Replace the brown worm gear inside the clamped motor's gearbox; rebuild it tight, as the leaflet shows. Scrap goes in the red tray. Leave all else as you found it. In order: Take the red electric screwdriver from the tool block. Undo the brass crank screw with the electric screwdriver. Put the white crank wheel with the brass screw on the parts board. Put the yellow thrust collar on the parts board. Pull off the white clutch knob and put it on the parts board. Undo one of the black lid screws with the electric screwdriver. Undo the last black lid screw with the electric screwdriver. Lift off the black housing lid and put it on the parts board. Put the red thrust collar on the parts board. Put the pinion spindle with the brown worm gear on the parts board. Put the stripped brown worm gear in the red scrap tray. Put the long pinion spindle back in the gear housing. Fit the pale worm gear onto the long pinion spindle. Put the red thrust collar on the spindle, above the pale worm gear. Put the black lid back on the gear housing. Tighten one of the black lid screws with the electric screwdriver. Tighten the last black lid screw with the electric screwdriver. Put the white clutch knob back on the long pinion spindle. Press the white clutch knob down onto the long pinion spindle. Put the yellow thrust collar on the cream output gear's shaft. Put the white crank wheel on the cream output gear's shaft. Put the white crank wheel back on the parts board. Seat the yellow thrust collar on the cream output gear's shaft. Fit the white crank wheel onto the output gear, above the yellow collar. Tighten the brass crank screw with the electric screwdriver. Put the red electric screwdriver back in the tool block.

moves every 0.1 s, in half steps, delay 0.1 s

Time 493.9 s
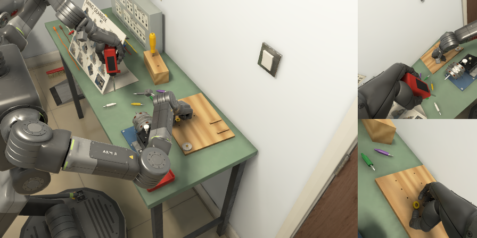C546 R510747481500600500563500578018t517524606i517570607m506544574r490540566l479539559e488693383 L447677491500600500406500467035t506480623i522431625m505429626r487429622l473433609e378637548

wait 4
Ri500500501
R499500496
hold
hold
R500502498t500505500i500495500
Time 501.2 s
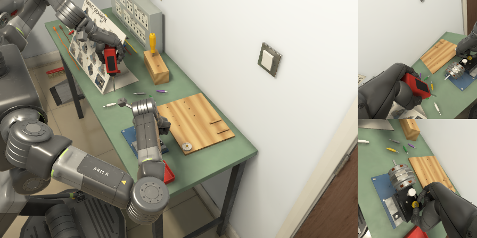C546 R485729442487598484548520585006t517532607i518560608m506544567r490541560l479540554e489681350 L447677491500600500406500467035t505480623i521431625m505429626r487428623l473433609e378637548

R495498497511500494500
R495498497517500491500i501496498m500500501
R497498494518500488500
R497500496518500488500
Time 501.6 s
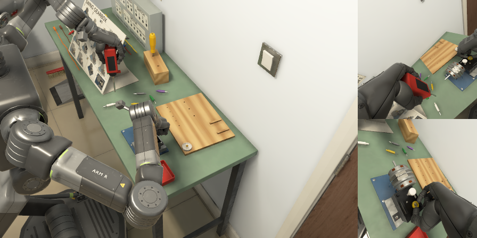C546 R485728442490599490549513586006t517532607i518560608m506544567r490541560l479540554e488682346 L447677491500600500406500467035t506480623i522431625m505429626r487429622l473433609e378637548

R498502498517500491500
R498502500511500494500
R498504500506500497500
R498504500
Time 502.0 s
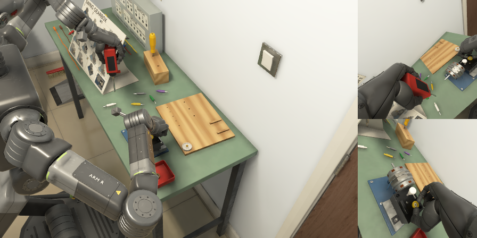C546 R485729442497600501549501587006t517532607i518560608m506544568r490541560l479540554e485683341 L447677491500600500406500467035t506480623i522431625m505429626r487429622l473433609e378637548

R498506500502500500500
R498508500
R498506500
hold
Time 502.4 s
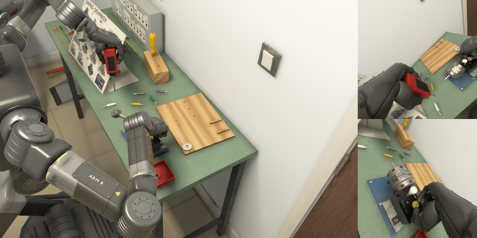C546 R485731442497600503549499587006t517532607i518560608m506544568r490541560l479540554e484684341 L447677491500600500406500467035t506480623i522431625m505429626r487429622l473433609e378637548

hold
R498488498i500497499
R498476498t500501500i500499500 Lt508461486r501505499
R498456500t500499500i500501500
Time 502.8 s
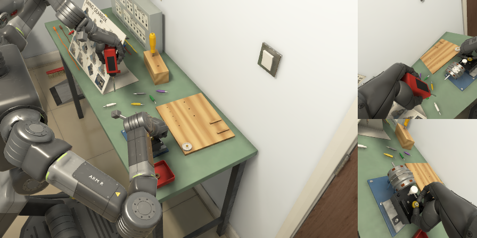C546 R485731442497600503549499587006t517532607i518560608m506544568r490541560l479540554e484684341 L447677491500600500406500467035t506480623i522431625m505429626r487429622l473433609e378637548

R504446501498502498500t500498500
R537452503498506498500t500497500i500503500
R570472505498508498500t500493501i499507500m500500503r500500502l500500502
R597492506498508498500t499490500i498512500m500500504r500498503l500498503
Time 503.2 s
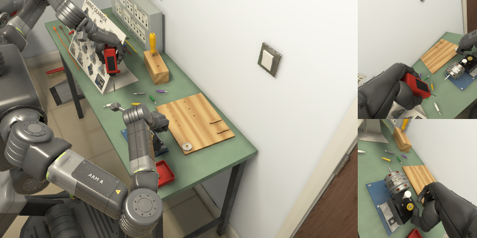C546 R487722442498600502550500586008t517530607i518562608m506544568r490541560l479540554e486681342 L447677491500600500406500467035t506480623i522431625m506429626r487429622l473433609e378637548

R603508507497508496500t498488501i498514499m500500505r500498503
R597532506r500499503l500499503e507502515
R585552506499506496500t499495499m500500502
R566568504i500502500r500500502
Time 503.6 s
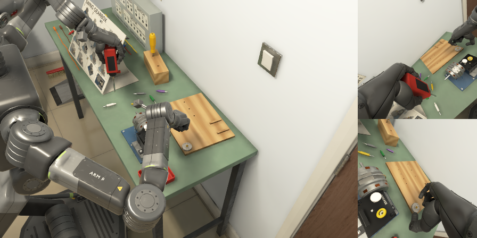C546 R507724444499600500555500584027t516518608i516576608m506544573r490540563l479538557e487680344 L447677491500600500406500467035t506480623i522431625m506429626r487429622l473433609e378637548

R549570503m500500501r500500502l500500501
R533564500
R518550501
R506534499
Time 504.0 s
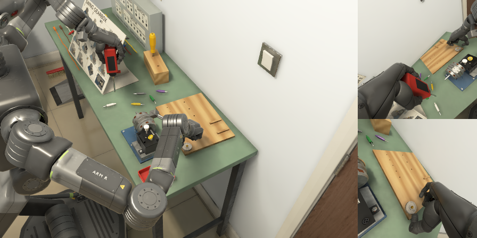C546 R518737445500600500556500583030t516516607i516578608m506544574r490540566l478539559e487684348 L447677491500600500406500467035t506480623i522431625m506429626r487429622l473433609e378638548

R500518500
R498508500
R498500500
hold
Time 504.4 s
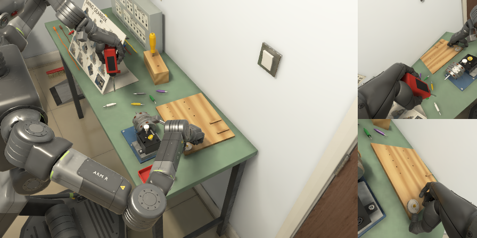C546 R519742445500600500556500583030t515516607i516578608m506544574r490540566l478539559e487686348 L447677491500600500406500467035t506480623i522431625m506429626r487429622l473433609e378637548

hold
hold
R498506498
R498514498
R498520500
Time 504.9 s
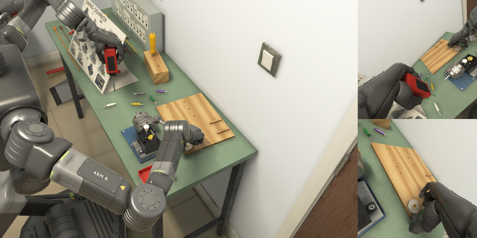C546 R519743444500600500556500583030t515516607i516578608m506544574r490540566l478539559e487687348 L447677491500600500406500467035t506480623i522431625m506429626r487429622l473433609e378638548

R498518500
R498514500
R498506498
hold
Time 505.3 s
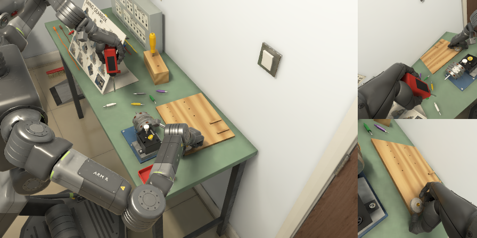C546 R519747445500600500556500583030t515516607i516578608m506544574r490540566l478539559e486688349 L447677491500600500406500467035t506480623i522431625m506429626r487429622l473433609e378638548

R500498498
hold
hold
hold
Rt501505500i500495500
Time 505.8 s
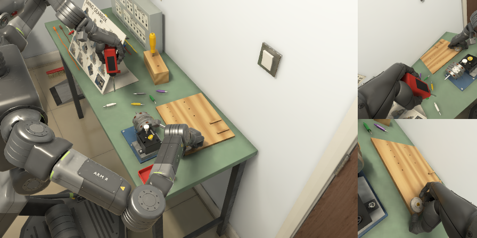C546 R519747445500600500556500583030t515516607i516578608m506544574r490540566l478539559e486688349 L447677491500600500406500467035t506480623i522431625m506429626r487429622l473433609e378638548

hold
Ri500495500
Rt501503500i501495500
Ri501495500
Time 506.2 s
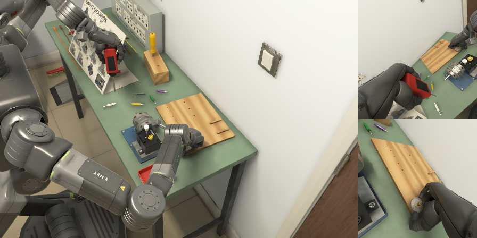C546 R520747445500600500556500583023t516521607i517573608m506544574r490540566l478539559e486688349 L447677491500600500406500467035t506480623i522431625m506429626r487429622l473433609e378638548

Rt500502500i500495500
Rt499500499i500498499
Rt500505498i501495498m500500497r500501498l501501498
Rt501509497i502492496r500500497
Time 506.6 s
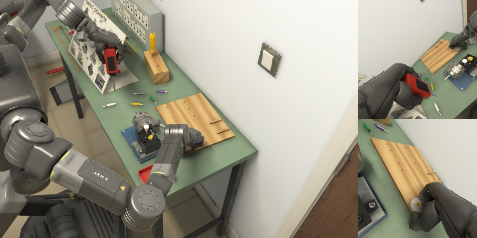C546 R519747445500600500556500583021t516521607i517570608m506544574r490540566l478539559e486688349 L447677491500600500406500467035t506480623i522431625m506429626r487429622l473433609e378638548

Rt501510497i502491496m500500497l501501497
Rt501511497i502489496m500500497r500500497
Rm500500497r500500497l500500498
Rm500500497r500500497l500500498
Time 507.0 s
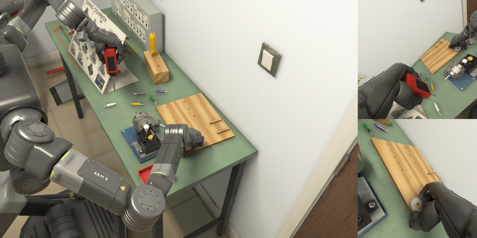C546 R519747445500600500556500583019t517523606i518569607m506544570r490540562l479540556e486688349 L447677491500600500406500467035t506480623i522431625m506429626r487429622l473433609e378638548

Rm500500497r500500497l500500498
Rm500500497l500501498
Rm500500497r500501497l500501498
R498492500
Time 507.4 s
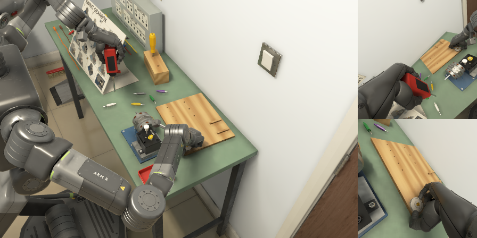C546 R520747444500600500556500583019t517523607i518569607m506544566r490540559l479540554e486688349 L447677491500600500406500467035t506480623i522431625m506429626r487429622l473433609e378638548

R498486500i501488496m500500497r500501498l500501498
R498482500
R498482498 Lt507462487
R494478499m500501499r499501499
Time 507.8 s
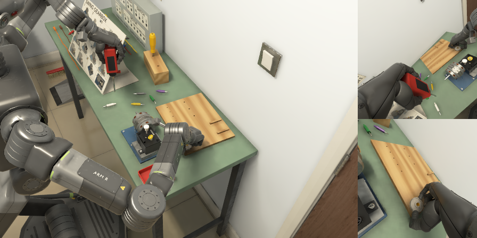C546 R519745445500600500556500583019t517523607i517569608m506544563r490541557l478541552e486688348 L447677491500600500406500467035t506480623i522431625m506429626r487429622l473433609e378638548

R489472498
R481458497
R473444495500498500500r500502499l500500499e504474487
R460428493e505466483
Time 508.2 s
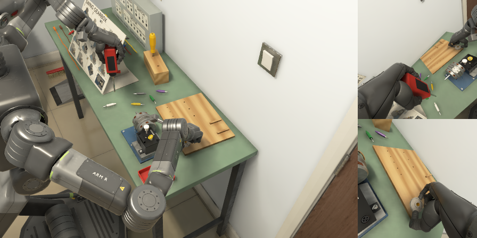C546 R517739444500600500556500583019t517523607i517569608m506545562r490542556l478542551e487686347 L447677491500600500406500467035t505480623i522431625m506428626r487429622l473433609e378638548

R449420491500496500500
R433422490500492500500
R419432489500486502500
R410462486498482502500
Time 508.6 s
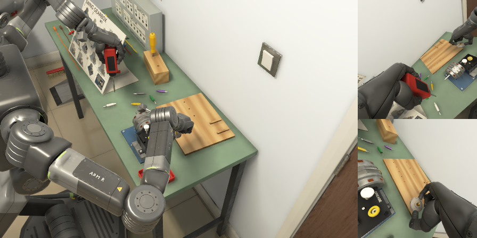C546 R506724442501600500553499585019t517523607i517569608m506545562r490543556l478542551e487680343 L447677491500600500406500467035t505480623i522431625m506428626r487429622l473433609e378638548

R416490485498482500500 Lt509462487m500512496
R439518489498484500500
R464530494500488500500
R486530499
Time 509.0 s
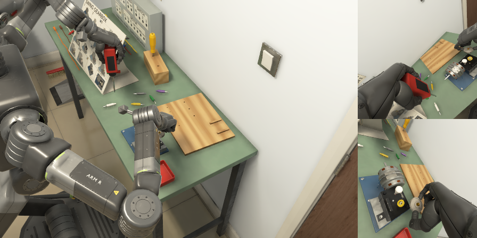C546 R492723440501600500543500590019t517523607i517569608m506545562r490543556l478542551e485679339 L447677491500600500406500467035t505480623i522431625m506429626r487429622l473433609e378638548

R496520499
hold
hold
R498498500
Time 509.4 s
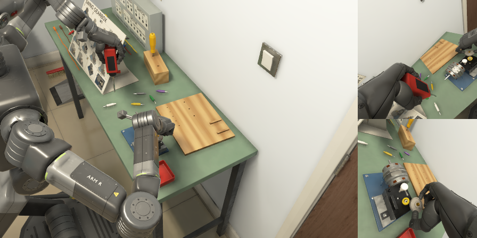C546 R492727440500600500541500591019t517523607i517569608m506545562r490543556l478542551e485681339 L447677491500600500406500467035t505480623i522431625m506429626r487429622l473433609e378638548

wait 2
R496498501
R490498502495500497500
R487500505493500495500
R485500507493500495500
R485500505495500495500 Lt510462487m499512496r500506498
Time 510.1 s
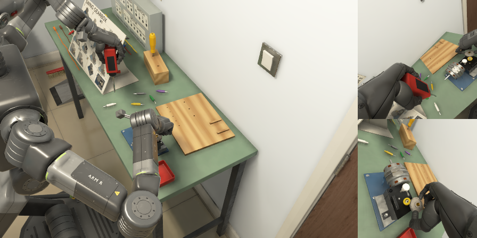C546 R490727440502600498541501591019t517523607i517569608m506545562r490543556l478542551e485681340 L447677491500600500406500467035t505480623i522431625m506429626r487429622l473433609e378637548

R487498505495500493500
R485498505495500493500
R485500505493500495500
R485500505493500495500
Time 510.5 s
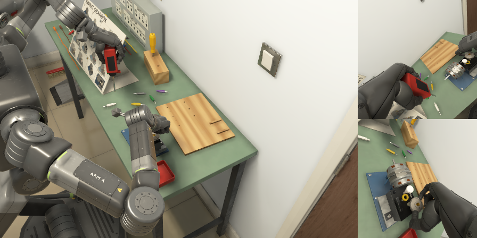C546 R488727441506600494541503591019t517523607i517569608m506545562r490543556l478542551e486682344 L447677491500600500406500467035t506480623i522431625m505429626r486430622l473433609e378638548

R487500505493500495500
R487500505495500493500
R488500502495500495500
R494500501
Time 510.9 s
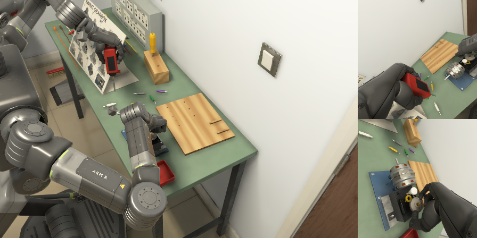C546 R486728442509599489542506591019t517523607i517569608m506545562r490543556l478542551e488683348 L447677491500600500406500467035t506480623i522431625m505429626r486430622l473433609e378637548

R498502500
hold
hold
Lt507461487r501504499
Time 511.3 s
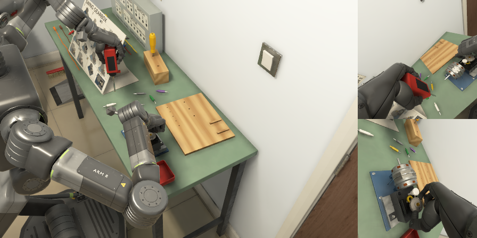C546 R485728442510599488542507591019t517523607i517569608m506545562r490543556l478542551e488684349 L447677491500600500406500467035t506480623i522431625m505429626r486430622l473433609e378638548

R498500498
hold
hold
hold
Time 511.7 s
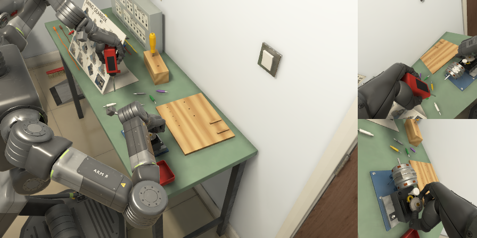C546 R485729442510599488542507591019t517523607i517569608m506545562r490543556l478542551e488684349 L447677491500600500406500467035t505480623i522431625m505429626r487429622l473433609e378638548

R500498498502500502500
R502498498
R502500498507500507500
R501500496510500510500
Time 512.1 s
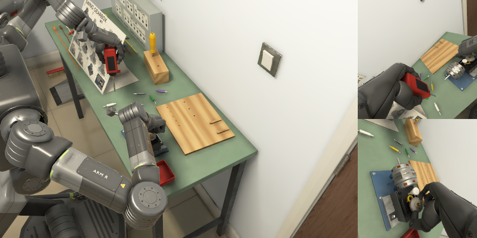C546 R485729442510599489542506591019t517523607i517569608m506545562r490543556l478542551e488684348 L447677491500600500406500467035t505480623i522431625m505429626r487429622l473433609e378638548

R499500496513500514500
R500496498515500514500
R498498498512500512500
R498498498507500507500
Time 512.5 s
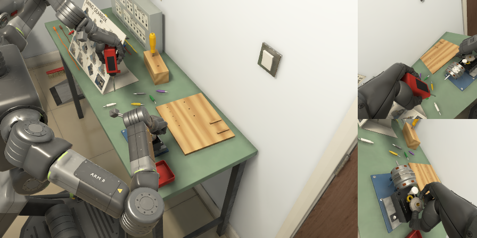C546 R485729442501600497541502591019t517523607i517569608m506545562r490543556l478542551e486684343 L447677491500600500406500467035t505480623i522431625m505429626r487429622l473433609e378638548

R498498500505500503500
hold
hold
R498500500
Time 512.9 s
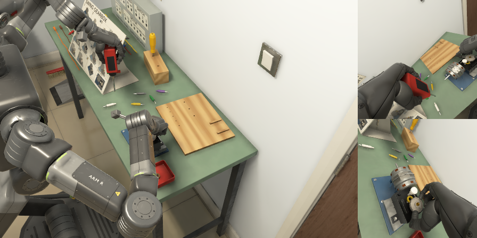C546 R485729442498600501541500591019t517523607i517569608m506545562r490543556l478542551e485683341 L447677491500600500406500467035t505480623i522431625m505429626r487429622l473433609e378638548

R498502500
R498504500
hold
Re502494500
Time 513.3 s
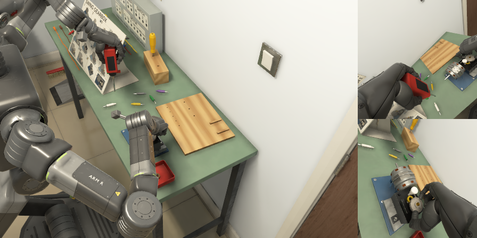C546 R485730442498600501541500591019t517523607i517569608m506545562r490543556l478542551e485684341 L447677491500600500406500467035t505480623i522431625m505429626r487429622l473433609e378638548

hold
hold
R500502498
R500504498t501516494i503483491m500500501l501500501
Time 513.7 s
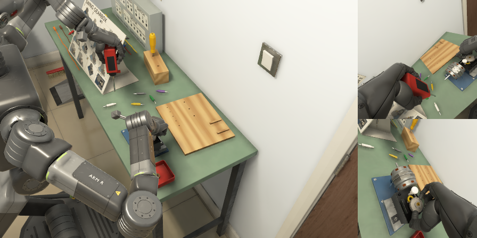C546 R485730442498600501541500591019t517523607i517569608m506545562r490543556l478542551e485683341 L447677491500600500406500467035t505480623i522431625m505429626r487429622l473433609e378637548

R498506498t501521492i504479489
R498510498
R498512500t502522491i505478488
R500514498m500500499
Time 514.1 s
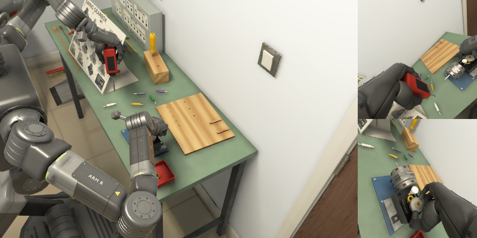C546 R485730442498600501541500591019t517523607i517569608m506545563r490544556l478542551e485683341 L446677491500600500406500467035t505480623i522431625m505429626r487429622l473433609e378637548

R500514498
R498516498
R498518498
hold
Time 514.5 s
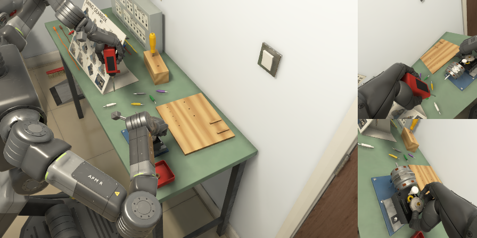C546 R485730442498600502541499591019t517523606i517569607m506545562r490544556l478542551e485683341 L446677491500600500406500467035t505480623i522431625m505429626r487429622l473433609e378637548

hold
hold
R498510498t501512497i502488496 L512496486500502500500
R498506498t501500500i500499500 L525494469500506500500
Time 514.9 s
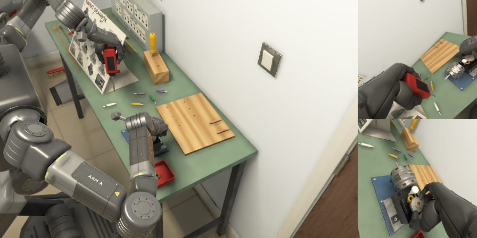C546 R485731442498600502541499591020t517522606i517569607m506545562r490544556l478542551e484683341 L446677490500600500406500467035t505480623i522431625m505429626r487429622l473433609e378638548

R498502498t500499500i500501500 L539492448500510500500
R498500498t500498500i500502500 L547492434500512498500
R498496498t499497500 L556490420500514498500
R498494498t499497500i500502500 L563488411500516498500e590482446
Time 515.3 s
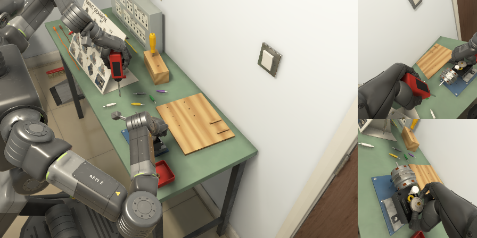C546 R485731442498600501541500591022t517521606i517571607m506545562r490544556l478542551e485683341 L455677480501600500404501473035t505480623i522431625m505429626r487429622l473433609e389636544

R500492500501500504500t499494502i499508500m500499504r500498503l500499502 L564488409499518496500e584480439
R500492500503500507500t500496501i499507500m500499506r500499503l500498505 L561490411499518496500
R500490500507500513500t500498500m500501507r500498506l500499504 L551490425500514498500
R500486498509500517500i500501500m500500506r500499503l500499502 L541490439498512498500
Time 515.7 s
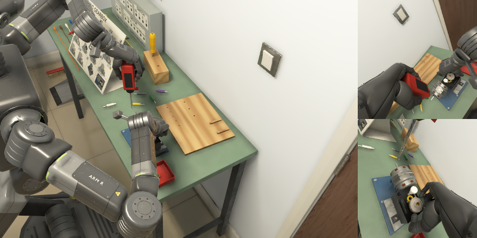C546 R485730442494600502541500591030t516516607i516578607m506544567r490542559l478540554e485683340 L468675462502600499401501485035t505480623i522431625m505429626r487429622l473433609e406632532

R502484498510500522500m500500505l500500502 L529492458
R500484498513500528500m500499504r500500502 L517494472500506498500
R502484500514500532500 L508494486
R502486500516500534500m500500502r500500502l501500502 L499496494500502498500t510461487
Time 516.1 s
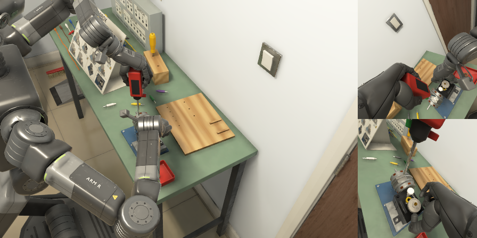C546 R485727442478597510541500591030t516516607i516578607m506544573r490541562l478540557e483681337 L474674454502600499401502490035t505480623i522431625m505429626r487429622l473433609e414632525

R504486497516500534500m500500501r500500502
R502488498516500534500r500500502
R504488499515500534500l500500501
R502490500514500532500r500499501
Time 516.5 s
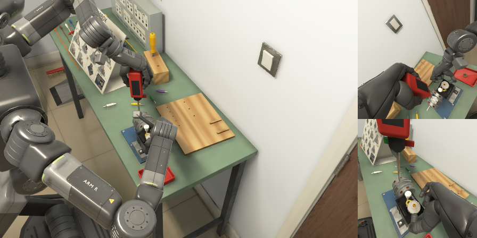C546 R485725442457588520541500591030t516516607i516578607m506544574r490541565l479540558e482681334 L474674454503600499401502490035t506480623i522431625m505429626r487429622l473433609e414632525

R502490498513500528500r500499501
R500492498510500522500l501499501
R500492498507500515500
R498494500504500509500
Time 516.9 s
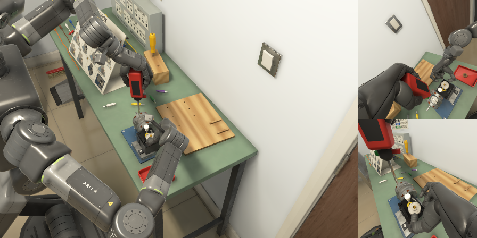C546 R486723442442577526541500591030t516516607i516578607m506544574r490540566l479539559e480683333 L474674454503600499401502490035t506480623i522431625m505429626r487429622l473433609e414632525

R498496500503500506500
hold
hold
hold
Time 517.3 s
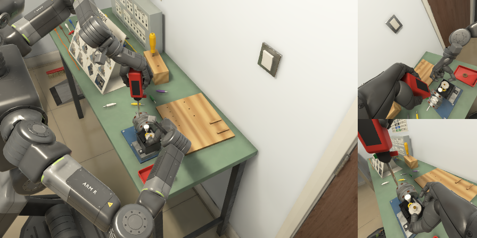C546 R486722442439574528541500591030t516516607i516578607m506544574r490540566l479539560e480684333 L474674454503600499401502490035t506480623i522431625m505429626r487429622l473433609e414632525

Lt508461487
hold
R494498503 L496496503
hold
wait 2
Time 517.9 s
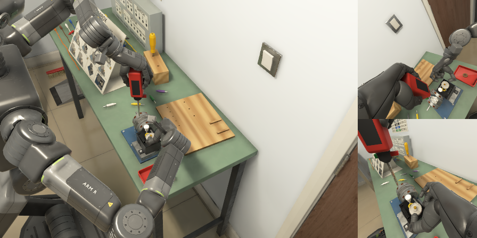C546 R485722442439574528541500591030t516516607i516578607m506544574r490540566l479539560e480684333 L474674454503600499401502490035t505480623i522431625m505429626r487429622l473433609e414632525

hold
Rt500498504i499503506
Rt503491512i498511514
Rt500482516i499521516
Rt499477512i500523509
Rt498481505i501514503
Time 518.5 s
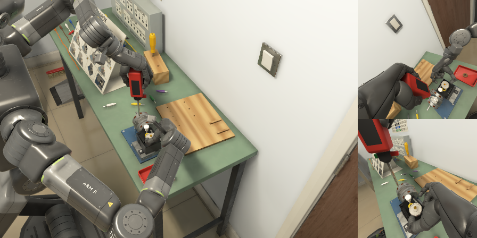C546 R485722442439574527541500591045t518508618i514590621m506544574r490540566l479539560e480684333 L474674454502600499401502490035t505480623i522431625m505429626r487429622l473433609e414632525

Ri501506500
Rt499495500
hold
Rt499507501i500498501 L498496500
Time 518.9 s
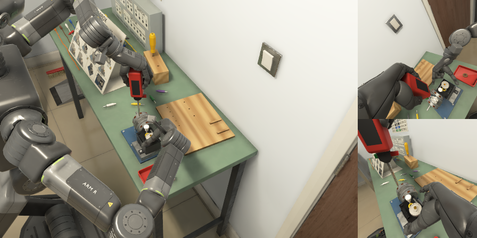C546 R485722442439574527541500591071t516489623i515605624m506544574r490540566l479539560e480684333 L474674454502600499401502490035t505480623i522431625m505429626r487429622l473433609e414632525

R496504501t500513501i500492501 L503498493
R496510501t500515501i500489501 L512500486
R496518501i500488501 L521504472
R496522501i500487500 L531508462
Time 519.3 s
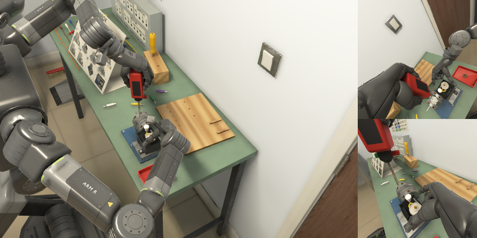C546 R485723442439574527541500591058t515498624i515597625m506544574r490540566l479539560e480684333 L475675453502600499401502490035t505480623i522431625m505429626r487429622l473433609e416633524

R496518501t500502499i500487500 L540514452e537498450
R496510501t500500498i500488500 L541520449
Rt500506499i500495500 L531526460
Rt500510500i500495500 L518532476
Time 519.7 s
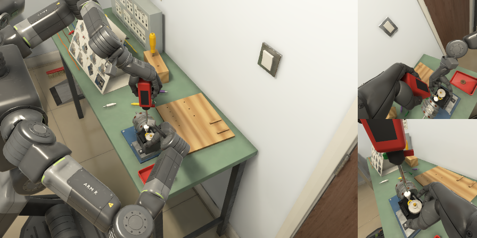C546 R485727442439574528541500591044t515505625i515582625m506544574r490540566l479539560e479686333 L483678444502600499401502490035t505480623i522431625m505429626r487429622l473433609e423633515

R496498503t500510500 L505526493
Rt500507500i500489499m500500499r500500499l500500499 L498514500
Rt500499500i500499500m500499500r500500501l500501500 L496504501
Rt500499500i499500500m500499500
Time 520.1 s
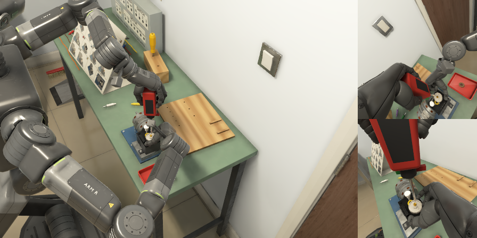C546 R485727442439574527541500591030t515515625i515576625m506544574r490540566l479539560e479686333 L485684441502600499401502490035t505480623i522431625m505429626r487429622l473433609e426636512

Rt500501500i500505501m500500501r500500501
Ri500502500
Rl500499500
Rt500503500i500497500 L496496501
